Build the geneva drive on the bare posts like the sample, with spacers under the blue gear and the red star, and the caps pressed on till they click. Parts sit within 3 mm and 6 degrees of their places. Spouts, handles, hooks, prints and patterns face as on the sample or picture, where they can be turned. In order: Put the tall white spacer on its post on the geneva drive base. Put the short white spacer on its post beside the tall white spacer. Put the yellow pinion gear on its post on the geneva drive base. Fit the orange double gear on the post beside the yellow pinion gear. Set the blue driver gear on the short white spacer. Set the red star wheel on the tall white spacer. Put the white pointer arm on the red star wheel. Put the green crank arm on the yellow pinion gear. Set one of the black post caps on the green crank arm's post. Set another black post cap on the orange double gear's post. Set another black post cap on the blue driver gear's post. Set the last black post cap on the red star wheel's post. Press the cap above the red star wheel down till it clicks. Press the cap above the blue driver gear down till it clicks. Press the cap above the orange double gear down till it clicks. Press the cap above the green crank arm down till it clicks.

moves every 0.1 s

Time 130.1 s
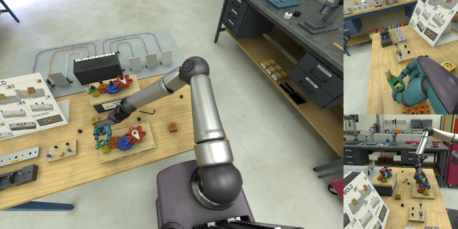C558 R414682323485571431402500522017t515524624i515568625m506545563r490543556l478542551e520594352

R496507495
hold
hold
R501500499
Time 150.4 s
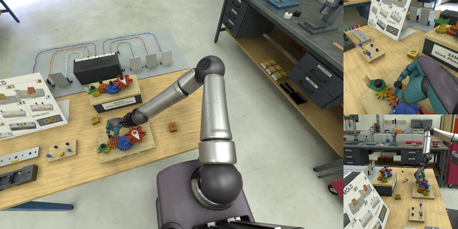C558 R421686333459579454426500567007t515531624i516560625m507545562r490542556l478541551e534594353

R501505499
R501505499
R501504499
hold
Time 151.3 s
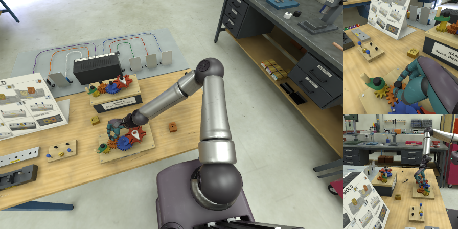C558 R422688333459579454426500567008t515530624i515561625m507545562r490543556l478541551e535596354

R501497499t500496500i500504500r500499500
R501495500t500493500i500508500m500500502r500499501l500499501
R501492500i500508500r500500504l501498503
R505483503500501500500m500499508r500499503l501498505
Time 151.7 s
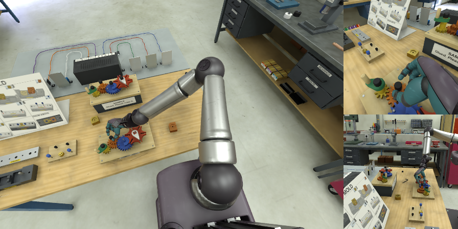C558 R422687333459579454426500567018t515524624i515568625m506545564r490541558l478540552e535595353

R510476506500502500500t500499500m500498508r500499506l500499503
R522475515500504501500m500499507l500500502
R532481522499506501500m500500504r500500504l500500502
R542489531499508501500m500501503r500500502
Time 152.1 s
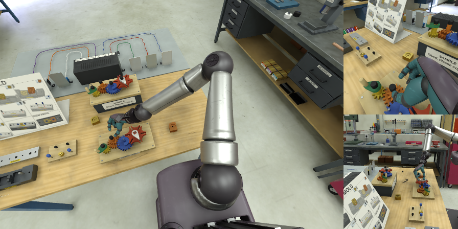C558 R427679338456578456429500570019t515523624i516571625m507543572r490540564l478539556e541588351

R547495535499509501500r500500502l501500502
R549498537499510501500
R550500537499510501500l501500502
R550500537499510502500r500500501
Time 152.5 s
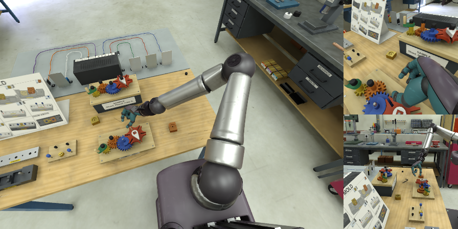C558 R442678350451577460437500578020t515523624i516571625m507544574r490540566l479539558e557587348

R550500537499510502500
R550499537499510502500
R550499537499510501500
R550500537499510501500
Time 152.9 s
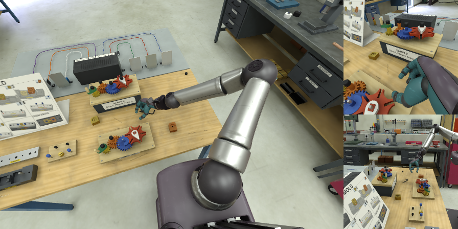C558 R458678363445576465446500584020t515523624i516571625m507544574r490540566l479539559e573589342

R550500537499511501500
R550500537499511501500
R549500537500511501500
R549500537500510501500
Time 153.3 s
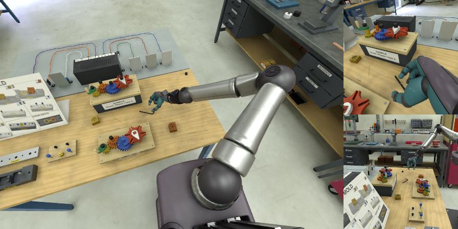C558 R474678376440575472458500591020t515523624i516571625m507544574r490540566l479539559e583590336

R549500537500510502500
R550500537499510502500
R549500536499510502500
R549500536500510501500
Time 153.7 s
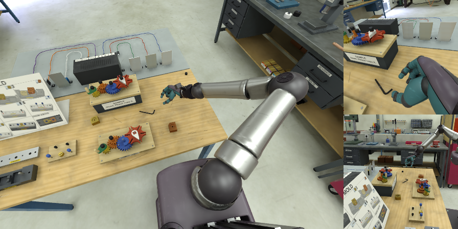C558 R491678389435573478468500595020t515523624i516571625m507544574r490540566l479539559e591591330

R549501537500510501500
R549505537500511501500e510507493
R549511537500511502500
R548521536500511502500
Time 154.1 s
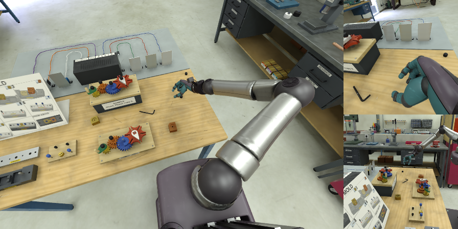C558 R507680403432572486480500598020t515523624i516571625m507544574r490540566l479539559e595594327

R548530536500510502500
R544537533500509501500
R538540528500508501500
R527537520500506500500
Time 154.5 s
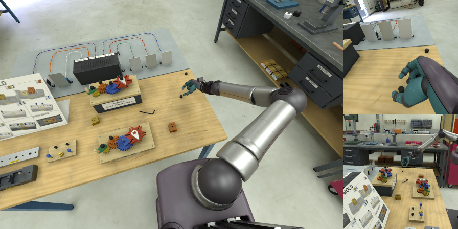C558 R522691415430571493490500600020t515523624i516571625m507544574r490540566l479539559e597606327

R517531512500504500500
R508521505
R503512501
R500505500
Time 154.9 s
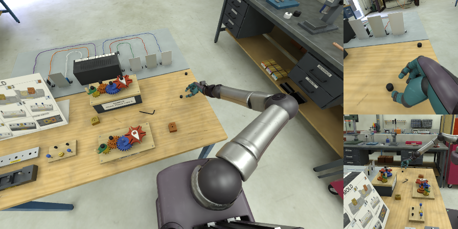C558 R526700418429571495494500600020t515523624i516571625m507544574r490540566l479539559e597614328

hold
R499500499
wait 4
R499499499
hold
hold
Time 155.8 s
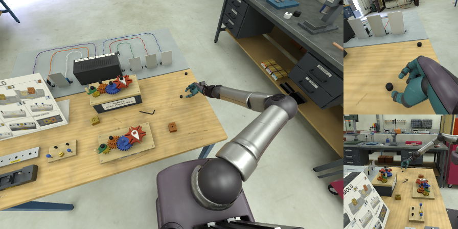C558 R526701418429571496494500600020t515523624i516571625m507544574r490540566l479539559e597614328

R496501499
R492504499500499500500
R486508499500498500500
R483511499500497500500
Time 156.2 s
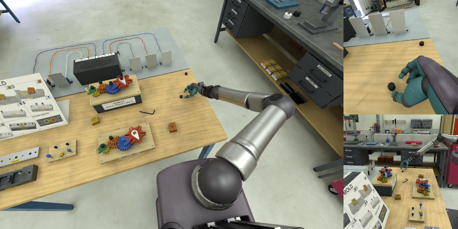C558 R523702418429571495493500600020t515523624i516571625m507544574r490540566l479539559e596616329

R482513498
R484512498
R488509498
R493505499
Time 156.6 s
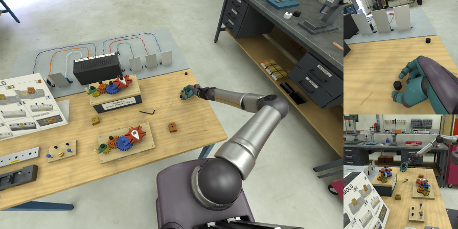C558 R518706417429571493491500600020t515523624i516571625m507544574r490540566l479539559e594619331

R496503499
hold
hold
R500499499
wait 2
Rt500505500i500496500
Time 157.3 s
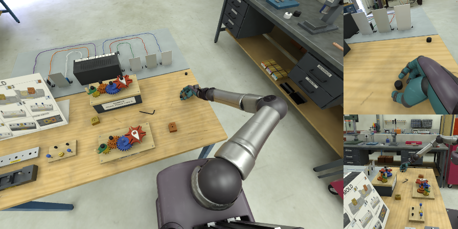C558 R518707417429571494491500600019t515523624i516571625m507544574r490540566l479539559e594620332

hold
Rt500505500
Rt500504500i500497500
Rt500504500i500497500
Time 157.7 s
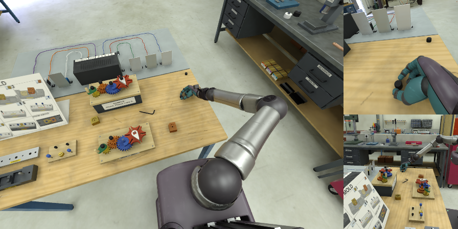C558 R518707417429571494491500600011t515529624i516566625m507544574r490540566l479539559e594620331

Rt500504500i500496500
Rt500504500i500496500
Rt500504500i500496500
Rt500503499i500498499
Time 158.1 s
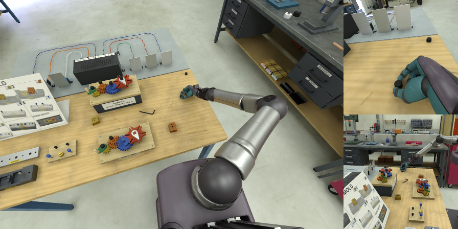C558 R518707417429571494491500600007t515532625i516564626m507544574r490540566l479539559e594620331

Rt500507498i500493498m500500498r500500498l500500498
Rt501512496i502489496m500500497r500500497
Rm500500497r500500497l501500497
R499498499t501512496i502488496m500500497r500500497
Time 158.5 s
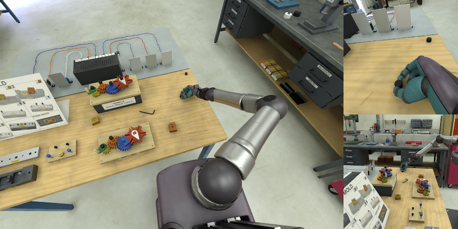C558 R518707417429571494491500600005t515533624i516563625m507544571r490540563l479539557e594620331

R499495499i501488497m500500497r500500497l501501498
R499487498m500500497r500500497l500500498
R499476498m500500497r500500497l500500498
R495464493500498500500
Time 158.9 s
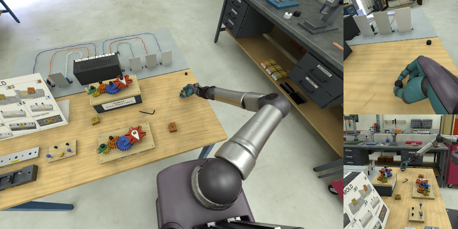C558 R517702417429571494491500600005t515533624i515563625m507544568r490540560l479539554e594617331

R488456487500496500500m500500497r500501497l500501498
R478452477500493500500
R469453468500490500500m500500497r500501498l500501498
R463459462500488500500
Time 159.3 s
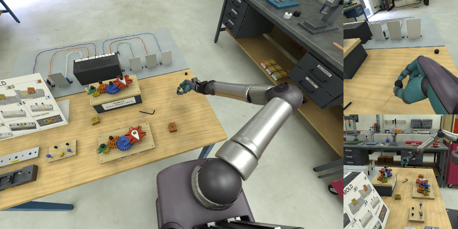C558 R510687409430571488483500599005t515533624i515563625m507544564r490541557l478541552e595603330

R460470458500487500500m500501498r500501499l500501499
R459482457500486500500
R458491456500486500500
R458496457500486500500r499501499
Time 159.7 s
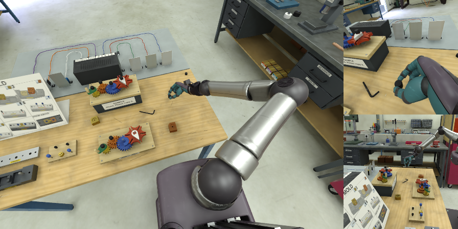C558 R497681395433571477468500595006t515533624i515563625m507545563r490542557l478541551e593596330

R458498457500486501500
R458499457500486501500
R458499456500486500500
R458499456500486500500
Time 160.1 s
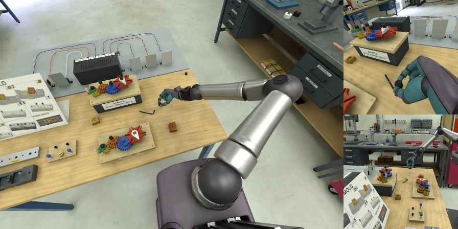C558 R483681380438571467453500588006t515533624i515563625m507545563r490542556l478541551e590595332

R458499456500487500500
R458500456500487500500
R458500456500487500500
R458500457500486500500
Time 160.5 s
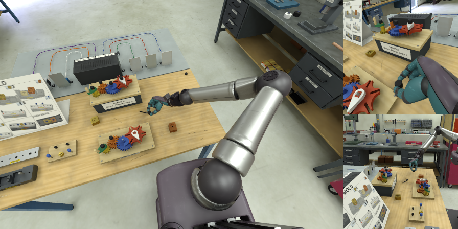C558 R469681365443571458440500580006t515534624i515563625m507545563r490542556l478541551e584595337

R458499456500486500500
R458499457500486500500
R458499456500487500500
R458499457500487500500
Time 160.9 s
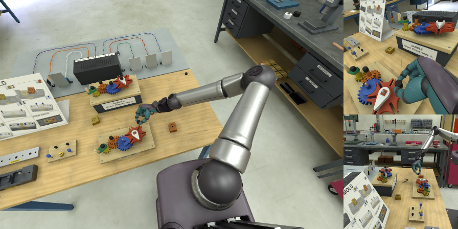C558 R455681351451571449428500570006t515534624i515563625m507545563r490542556l478541551e574595343

R458499456500487500500
R459499457500487500500
R461499459500487501500
R468501465500489501500
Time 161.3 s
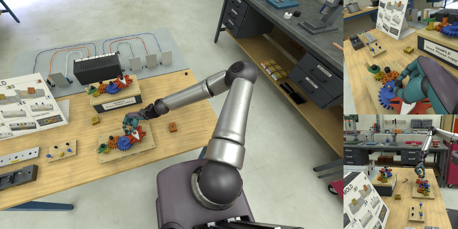C558 R442681337459571442419500558006t515534624i515563625m507545563r490542556l478541551e561596349

R476504474500492500500
R486507484
R493508491500498500500
R498506496
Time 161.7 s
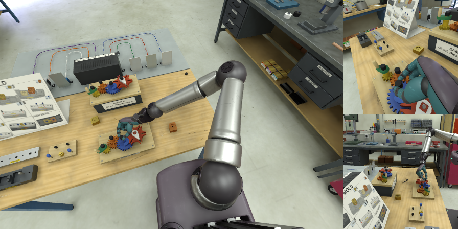C558 R437683331462571440415500553006t515534624i515563625m507545563r490542556l478541551e554598352

hold
R501501500
Rt500511497i502487496
hold
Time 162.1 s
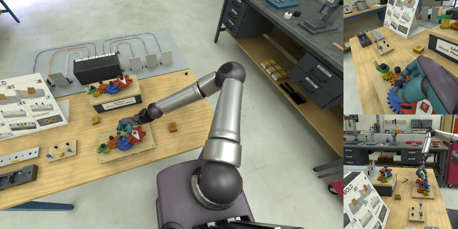C558 R437684331462571440415500553006t515533624i515563625m507545563r490542556l478541551e554599352

hold
hold
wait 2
R502499499
hold
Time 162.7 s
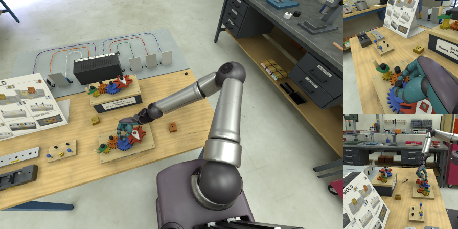C558 R437684331462571440415500553006t514533624i515563625m507545563r490542556l478541551e554599352

hold
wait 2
R501501499
R500503499
R500505499
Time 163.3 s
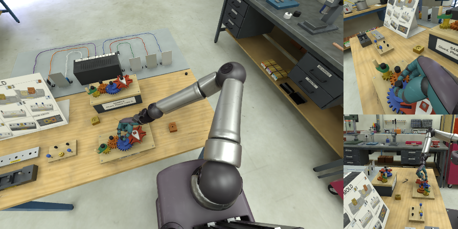C558 R437684331462571440415500553006t514533624i515563625m507545563r490542556l478541551e554599352

R500506499
R501506499
R501506499
R501506499
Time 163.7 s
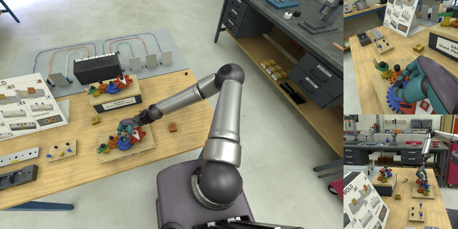C558 R437686331462571440415500553006t514533624i515562625m507545563r490542556l478541551e554602352

R501506499
R500505500
Rt502513496i502489496
hold
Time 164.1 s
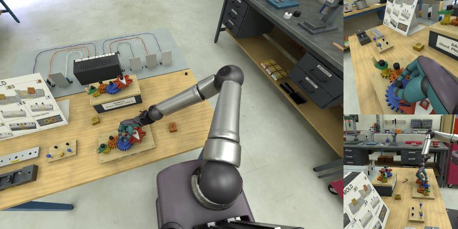C558 R437688331462571440415500553006t515532624i515562625m507545563r490542556l478541551e554603353

R500500499
hold
hold
R500499499t501506499i501495499
R500498499t500499500i500499500
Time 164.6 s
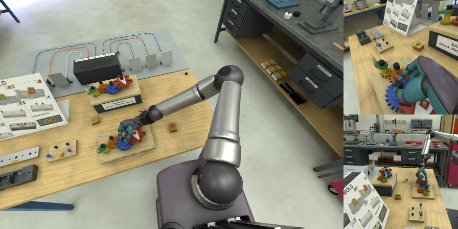C558 R437688331462571440415500553007t515532624i516562625m507545563r490542556l478541551e554603353

Rt500498500i500502500
R500497499t500496500i500504500
R500496499t500492500i500508500m500500502r500499502l500499501
R501492500m500499507r501497503l500499504
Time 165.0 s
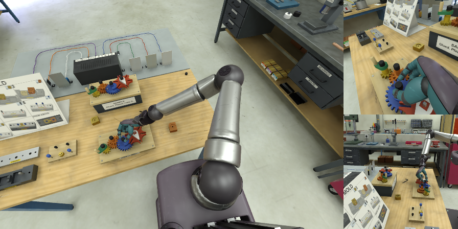C558 R437688331462571440415500553014t515527625i516566625m507545563r490542557l478541551e554603353

R504483503500502500500t500496499m500498507r500499506l500499503
R509475509500504500500i499501500m499499507r500499504l501499505
R517475519501508500500m499500505r500500503
R525481530501512500500m500500502r500500502l500500503
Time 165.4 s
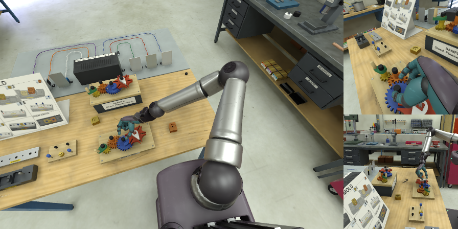C558 R439681334460571442418500557019t515523624i515570625m506543572r490540562l478540557e557596351

R532490539500516500500m500500502r500500502l500500502
R536495545500519500500t500500501r500500502
R538498547500520500500r500500502
R539499548500520500500r500500502l501500501
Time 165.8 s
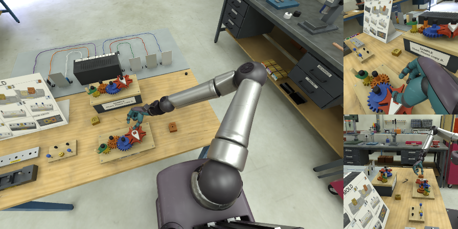C558 R448679346451571450429500570019t515523624i515571625m506543574r490540564l478540559e569594346

R539500548500520500500
R539500548500520500500
R538500548500521500500
R538499548500521500500
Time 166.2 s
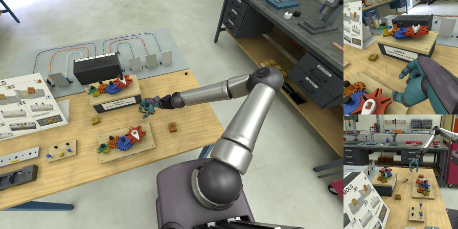C558 R462679366439571464449500586019t515523625i515571625m506543574r490540566l479540559e579595340

R537499548500520500500
R537499547500520500500
R537500547500520500500
R537500547501521500500
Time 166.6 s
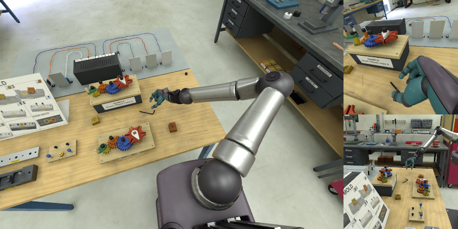C558 R472679380433571477468500595019t515523625i515571625m506543574r490540566l479540559e586596336

R537499547501520500500e512507492
R537499547501520500500
R537499548500520500500
R537499547500521500500
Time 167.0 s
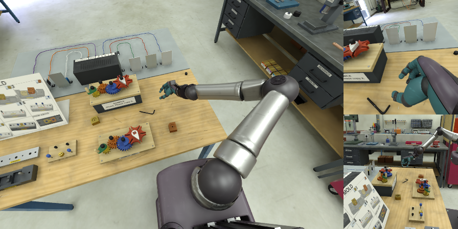C558 R486679400429571496494500600019t515523625i515571625m506543574r490540566l479540559e589597334

R536499547500521500500
R536499547500521500500
R536500547500520500500
R535500547500520500500
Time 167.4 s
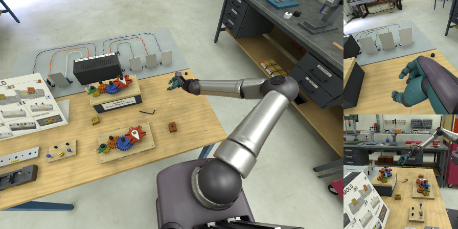C558 R498679416430570512518500598019t515523625i515571625m506543574r490540566l479540559e589597334

R536499547501521500500
R535499547501521500500
R535499547500521499500e486502511
R535500548500520499500e482503514
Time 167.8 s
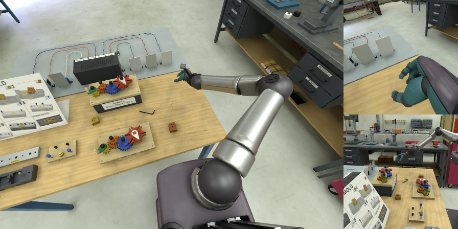C558 R510679433435570528540500592019t515523625i515571625m506543574r490540566l479540559e585598337

R535504548500520500500e480508516
R535511548501520500500
R535521547500521500500
R534529546500521500500
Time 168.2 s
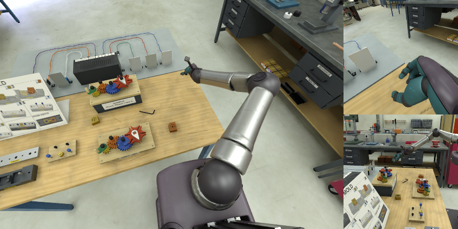C558 R522682450443570542560500580019t515523625i515571625m506543574r490540566l479540559e578602342

R531536543500519499500
R527539537501516499500
R520537526501512499500
R512531516500508500500
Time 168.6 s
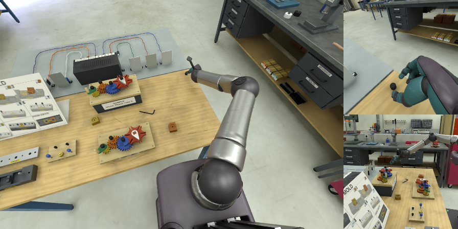C558 R532694464453571553574500567019t515523625i515571625m506543574r490540566l479540559e569614348

R506521507500504500500
R502512502
hold
R500502499
